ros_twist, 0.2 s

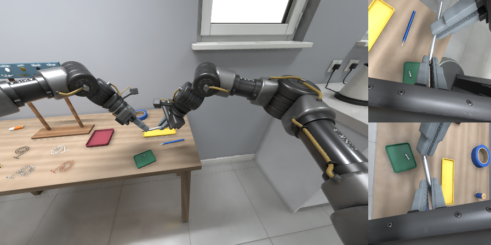R 610 15 164, 33 53 -78, 84 22 50, 9. L 602 82 166, -7 -62 -78, -93 -24 27, 5. Camera 137 -13 516, 80 -12 -58, -15 -99 0

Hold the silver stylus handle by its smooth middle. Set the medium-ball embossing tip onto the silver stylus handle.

right_twist: {linear: {x: 0.000, y: 0.000, z: 0.000}, angular: {x: 0.00, y: 0.00, z: 0.00}}
right_gripper: {position: 0.000}
left_twist: {linear: {x: -0.006, y: 0.000, z: 0.003}, angular: {x: 0.08, y: -0.33, z: 0.00}}
left_gripper: {position: 0.000}
